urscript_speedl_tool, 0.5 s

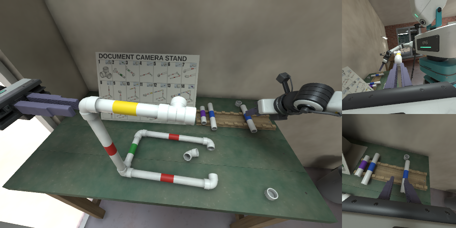R 366 413 434, 3 79 61, 100 -2 -1, 36. L -219 194 222, 99 0 -14, -14 0 -99, 12. Base. Head -10 44. Camera 536, 0 69 72, 100 0 0

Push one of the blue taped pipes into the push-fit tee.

speedl(in_tool([-0.018, 0.064, 0.090, -0.06, 0.04, 0.14]), a=5) # right
rq_move(183) # right
speedl(in_tool([0.000, 0.000, 0.000, 0.00, 0.00, 0.00]), a=5) # left
rq_move(231) # left
set_base([0.000, 0.000, 0.000])
set_head([0.00, 0.00])
